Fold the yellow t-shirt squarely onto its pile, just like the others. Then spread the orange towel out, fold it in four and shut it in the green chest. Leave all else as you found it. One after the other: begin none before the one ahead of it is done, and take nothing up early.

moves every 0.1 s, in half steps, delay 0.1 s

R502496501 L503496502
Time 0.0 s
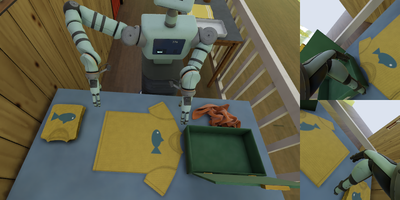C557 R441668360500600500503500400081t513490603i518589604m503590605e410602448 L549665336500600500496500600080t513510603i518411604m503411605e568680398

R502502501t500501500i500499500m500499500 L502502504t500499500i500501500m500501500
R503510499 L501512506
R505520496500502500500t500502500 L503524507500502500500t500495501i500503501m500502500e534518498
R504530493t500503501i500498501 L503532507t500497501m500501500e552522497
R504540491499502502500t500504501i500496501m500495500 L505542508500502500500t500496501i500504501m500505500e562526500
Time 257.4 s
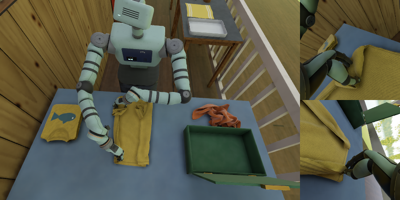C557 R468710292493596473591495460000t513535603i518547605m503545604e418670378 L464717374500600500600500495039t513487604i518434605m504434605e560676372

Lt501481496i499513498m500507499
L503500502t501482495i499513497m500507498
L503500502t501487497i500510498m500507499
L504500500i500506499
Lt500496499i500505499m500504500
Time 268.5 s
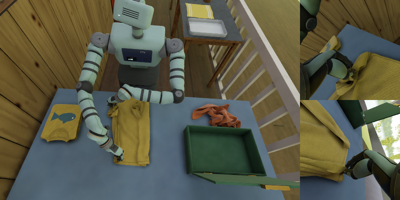C557 R467710292493596473591495460000t513535603i518547605m503545604e418670378 L452714375500600500600500498000t514465603i518452604m504452604e548673370

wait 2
L501484503
L501472503
L501468503t501486494
L501470503
L501470503
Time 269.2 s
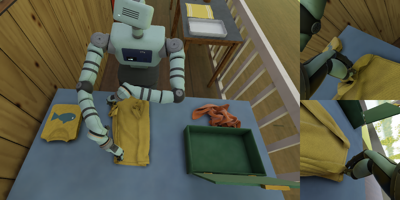C557 R467710292493596473591495460000t513535603i518547605m503545604e418670378 L452710375500600500600500498000t514465603i517453604m504453604e548670369

L501472503
L501482503
hold
L502496501
hold
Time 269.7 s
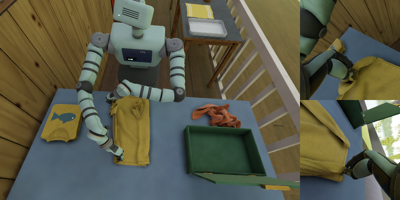C557 R467710292493596473591495460000t513535603i518547605m503545604e418670378 L452705375500600500600500498000t514465603i517453604m504453604e548667368

hold
hold
L505488503499500502500
L509478501500500504500
L512476500500500504500
L513476501500500504500
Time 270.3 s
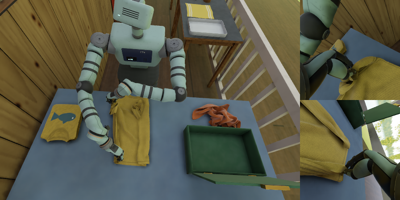C557 R467710292493596473591495460000t513535603i518547605m503545604e418670378 L453702375498600500600502498000t514465603i517453604m504453604e549666368

L511476502501500506500
L511478502501500506500e515506503
L508486503
L503492502
hold
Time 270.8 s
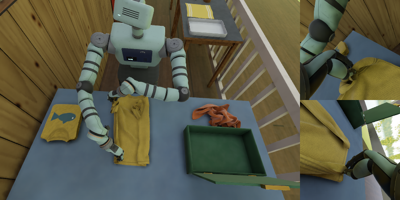C557 R468710292493596473591495460000t513535603i518547605m503545604e418670378 L456698375494600500600506498000t514465603i517453604m504453604e553665368

hold
L496502502
L494508501498500499500
L493512503499500497500
L493516503500500496500
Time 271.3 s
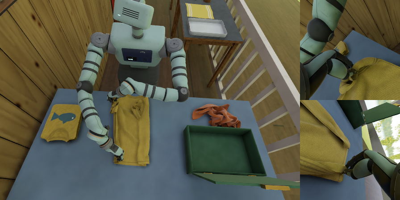C557 R468710292493596473591495460000t513535603i518547605m503545604e418670378 L455699375495600500600505498000t514465603i517453604m504453604e553666368

L491522503500500493500
L489526502499500494500
L489526502499500497500
L491528503
L493528503
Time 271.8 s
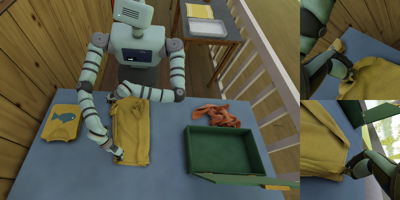C557 R467710292493596473591495460000t513535603i518547605m503545604e418670378 L452707375499600500600501498000t514465603i517453604m504453604e548668369

L493528503
L493524503
L496520502
L499514502
L499510502
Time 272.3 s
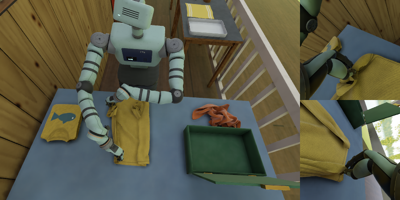C557 R467710292493596473591495460000t513535603i518547605m503545604e418670378 L450714375499600500600501498000t514465603i517453604m504453604e547673370

Lt501491497i500507498m500502499
Lt500501500i500501500m499498500
Lt499512501i500492501m499492501
Lt499513501i500491501m499491501
Lt499512501i500491501m500493501
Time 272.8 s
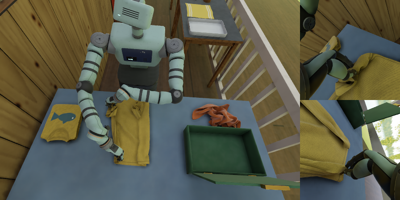C557 R467710292493596473591495460000t513535603i518547605m503545604e418670378 L450715375499600500600501498008t513470604i518449605m503448605e546674371

Lt500505501i500496500
Li500499500
Lt500502500i500498500m500498500
Lt500505500i500495500m500495500
hold
hold
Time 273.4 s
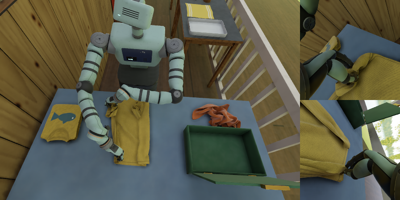C557 R467710292493596473591495460000t513535603i518547605m503545604e418670378 L450715375499600500600501498027t513481605i518441605m503441605e546674371

hold
hold
Lt500502500i500498500m500498500
Lt500503500i500497500m500497500
Li500498500
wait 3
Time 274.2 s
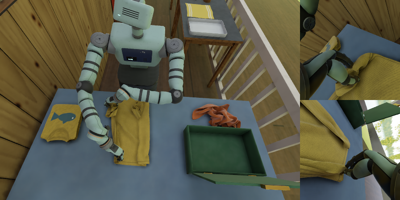C557 R467710292493596473591495460000t513535603i518547605m503545604e418670378 L450715375499600500600501498037t512486605i518436605m503436605e546674371

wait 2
L501490503
L501480503499500497500
L505468503
L509460501
L519456500
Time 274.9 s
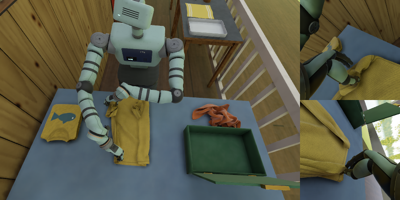C557 R467710292493596473591495460000t513535603i518547605m503545604e418670378 L450710375500600500600500498037t512486605i518436605m503436605e546671370

L531456501
L542462501501500503500
L550472499501500506500t500499500m500501500
L556482498502500508500
L556486498501500510500
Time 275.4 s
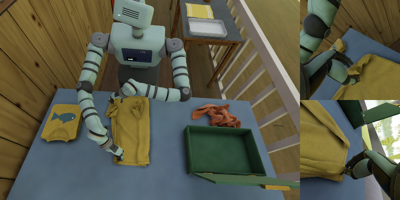C557 R467710292494596473591495460000t513535603i518547605m503545604e418670378 L461701374497600500600503498036t512485605i518436605m503436605e556666368

L549490498500502507500
L542494498500500504500i500501500
L532496499500500504500
L522496500
L512498500502500501500
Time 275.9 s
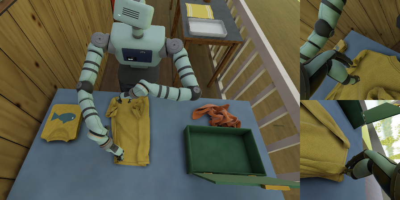C557 R468710292493596473591495460000t513535603i518547605m503545604e418670378 L472700373490600500600510498035t512485605i518437605m503436605e571667372

L503498502
hold
hold
L492498502m500501500
L481498500499500497500
L472500496499500494500t501494499i500504499m500502499
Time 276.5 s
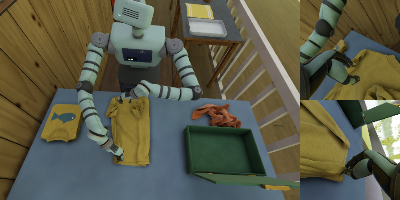C557 R468710292493596473591495460000t513535603i518547605m503545604e418670378 L472700373490600500599510498035t512485605i518437605m503437605e572668372

L463502495499500494500t500498500i500502500m500502500e457506489
L454504494499500494500t500496500i500502500
L450508492499500494500t500492499i500505500m500503500
L450512489499498494500t500499500i500501500m500501500
L450514489499496494500t500495499i500504499m500503499
